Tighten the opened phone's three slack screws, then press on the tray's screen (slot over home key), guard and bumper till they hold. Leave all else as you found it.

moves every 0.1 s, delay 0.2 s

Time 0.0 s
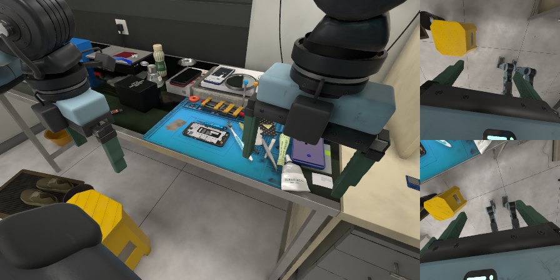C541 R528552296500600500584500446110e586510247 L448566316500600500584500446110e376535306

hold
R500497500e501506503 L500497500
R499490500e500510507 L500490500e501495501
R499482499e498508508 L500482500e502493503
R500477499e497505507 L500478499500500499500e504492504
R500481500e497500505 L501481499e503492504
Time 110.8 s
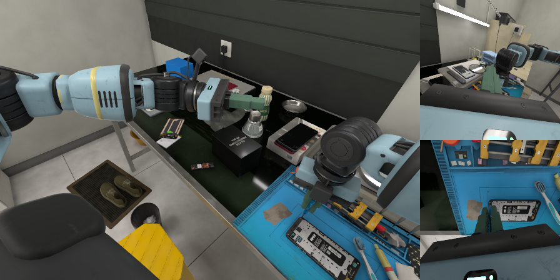C541 R561611316500600500568500427008e599550248 L528555344598500478478500402000e404544328

R501502499499557500500
R501502499500553500500
R501502499500533500500e502500498
R500502499500512500500
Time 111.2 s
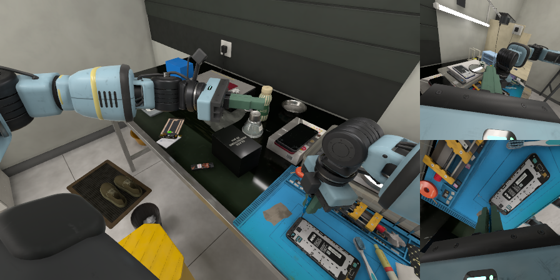C541 R562611315499600500489500401008e599551248 L528555344598500478478500402000e404544328

hold
R500502500
hold
hold
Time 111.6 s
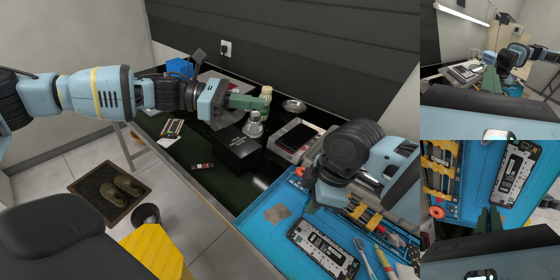C541 R562611315499600500470500405008e599550248 L528555344598500478478500402000e404544328

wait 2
R500500500
R501498500500496500500
R501497500500476499500
R501497501500455499500
R500499501500447500500e499497501
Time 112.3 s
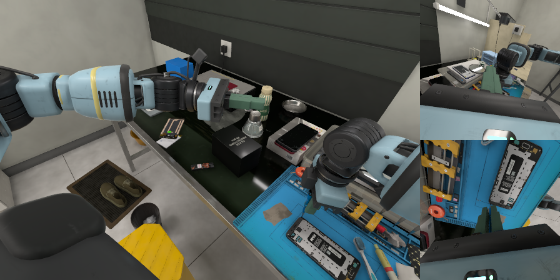C541 R562610315499600500477500403008e599550248 L528555344598500478478500402000e404544328

R499500501501445500500
R499500501501445500500
R499500501500445500500e498498502
R499500501500445500500
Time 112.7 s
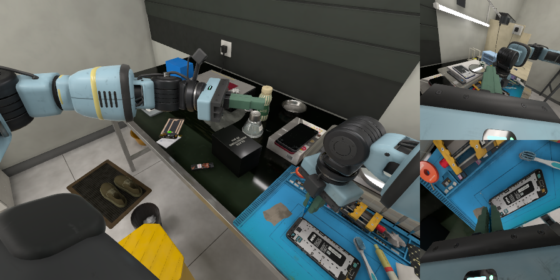C541 R562609315499600500555501416008e599550248 L528555344598500478478500402000e404544328

R499499501501445500500
R499500500501445500500e499498502
R499500500500445499500
R498500500500445499500
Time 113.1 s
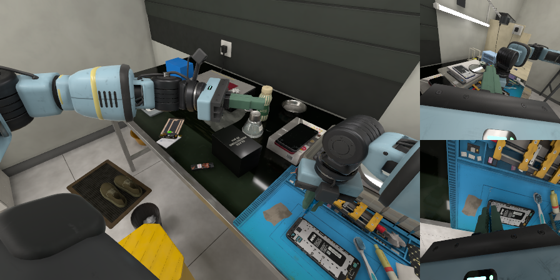C541 R561609316499600500599501485008e598549248 L528555344598500478478500402000e404544328

R498500500501445500500e500499500
R499500499501444500500
R500500499500445500500
R499501499500445500500e500499500
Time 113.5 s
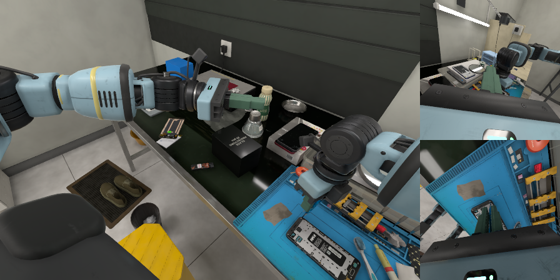C541 R561609316500600500577500564008e598549249 L528555344598500478478500402000e404544328

R499500499501445500500
R500500498501445500500
R500500498500445499500e500498500
R500500499501445499500
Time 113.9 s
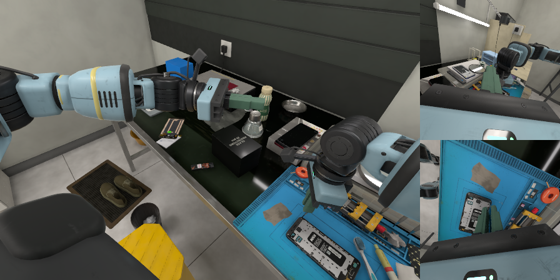C541 R560609315499600500503500600008e599549248 L528555344598500478478500402000e404544328

R500500500501445500500
R502500499500445500500e502498498
R502500499500445500500
R501500500501445500500
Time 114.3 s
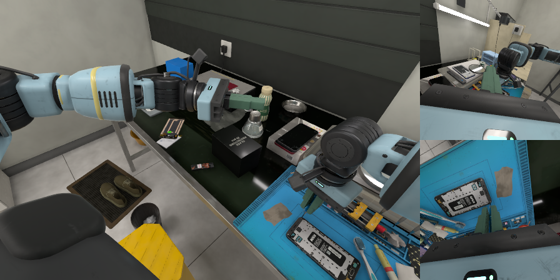C541 R560610315499600500427500569008e599548248 L528555344598500478478500402000e404544328

R501500500501445500500e500498501
R501500500500445499500
R501500500501449499500e501495499
R501501500500472500500
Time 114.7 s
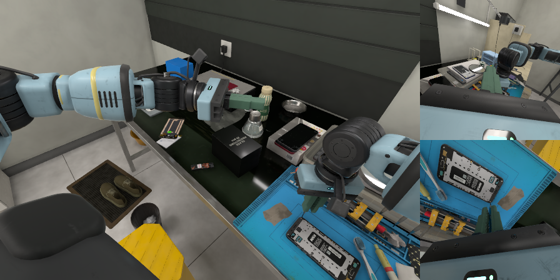C541 R561610314499600500400499502008e599548248 L528555344598500478478500402000e404544328

R501502500500498500500
R499504500500515501500
R499503500500526500500
R499502500500539500500e499499501
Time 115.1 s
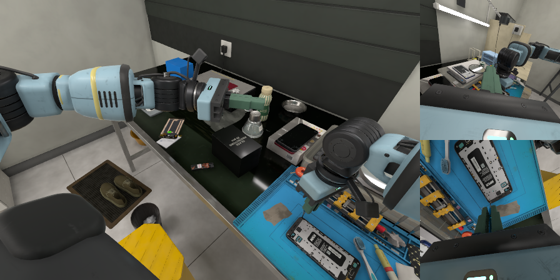C541 R561610314500600500407500463008e599547248 L528555344598500478478500402000e404544328

R499502500499551500500
R499502500499556501500e500500500
R499503500500557500500
R499502501500557500500
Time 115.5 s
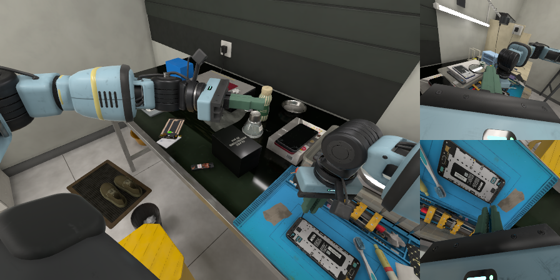C541 R561611315499600500403500526008e599547248 L528555344598500478478500402000e404544328

R500502501499557500500e498500502
R500502502499557500500
R500502501499554500500
R500502501500533500500
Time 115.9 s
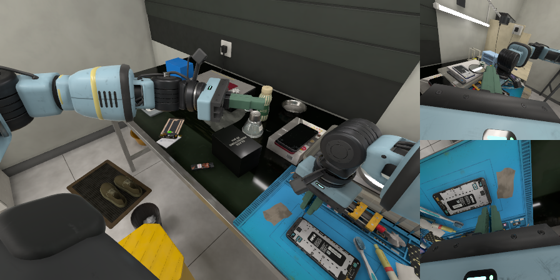C541 R560610315499600500447500585008e598547249 L528555344598500478478500402000e404544328

R500502500500512500500
Re500497500
hold
hold
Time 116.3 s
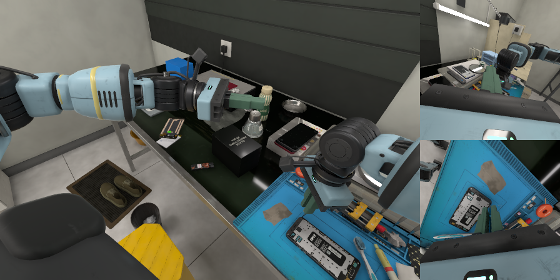C541 R560610315500600500497500600008e598548249 L528555344598500478478500402000e404544328

hold
hold
hold
R500502501500523500500
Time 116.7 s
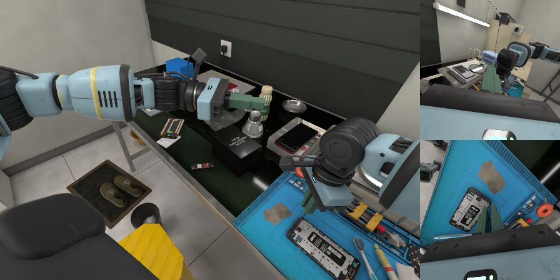C541 R560610315499600500497500600008e598547249 L528555344598500478478500402000e404544328

R501503501500548500500
R501503501499556500500e498500502
R501502501499557500500
R501503501500557500500
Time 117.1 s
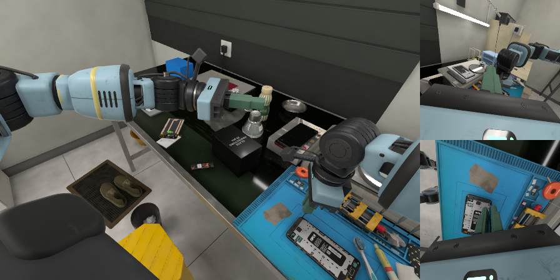C541 R560610316499600500551500586008e598547249 L528555344598500478478500402000e404544328

R502503501500557500500e500501500
R502502501499557500500
R502502500499558500500
R502502500500558500500e501500499
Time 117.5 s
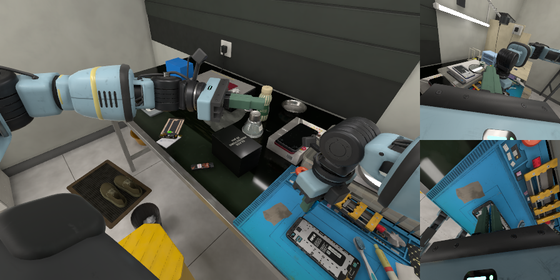C541 R561611316500600500599500517008e598547249 L528555344598500478478500402000e404544328

R502502499500557500500
R502502499500557500500e501500500
R501502499499557500500
R501502499499557500500e501500499
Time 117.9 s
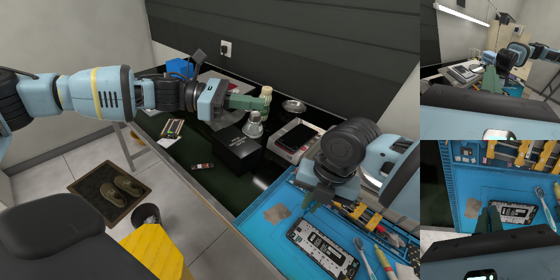C541 R561611316499600500582501443008e598548249 L528555344598500478478500402000e404544328

R501502499500557500500
R501502499500557500500
R501502499500553500500e501500499
R501502499500533500500
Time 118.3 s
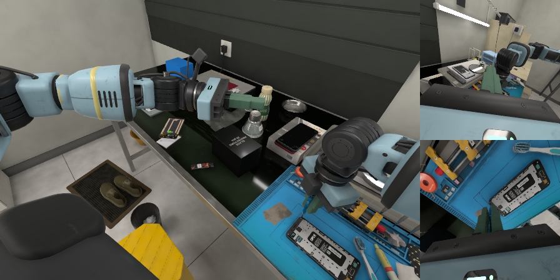C541 R562610315499600500499500400008e599548248 L528555344598500478478500402000e404544328

hold
hold
hold
hold
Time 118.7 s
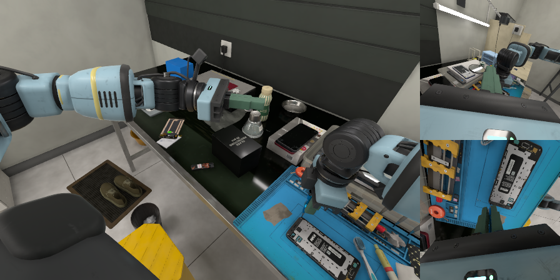C541 R562611315499600500470500405008e599548248 L528555344598500478478500402000e404544328

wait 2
R500500500
R500498500500496500500
R501497500500476500500
R501497501500456499500e499497501
R500499501500447499500
R499499502500445500500
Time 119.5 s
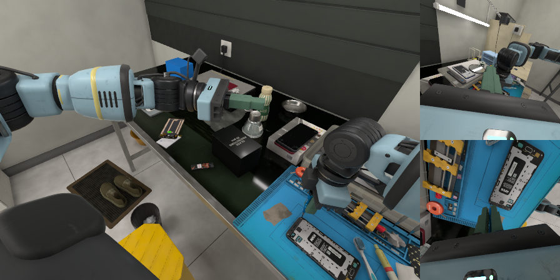C541 R562610315499600500495500400008e599547248 L528555344598500478478500402000e404544328

R500500501500445500500e499499501
R500500501501445500500
R499500501501444500500
R498500500500445500500e499499500
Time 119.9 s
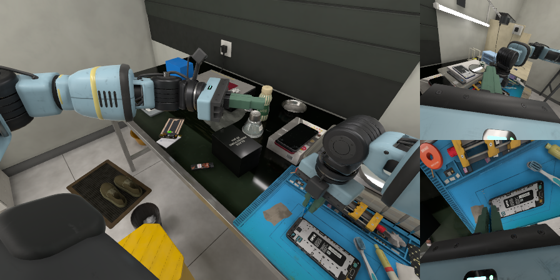C541 R562609315500600500563500422008e598547249 L528555343598500478478500402000e404544328

R498500500500445500500
R499500501501445500500
R499501500501445499500e500499500
R499499499501445499500
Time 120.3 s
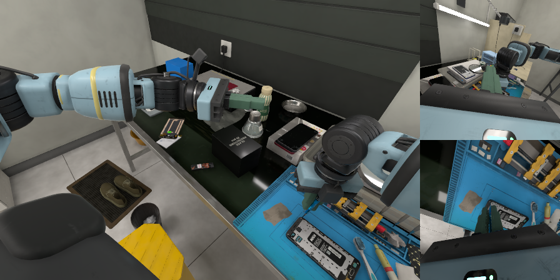C541 R561610316499600500600501506008e598548249 L528555344598500478478500402000e404544328

R498499499500444500500
R499501499500445500500e500499500
R499500499500445499500
R499499499501445499500
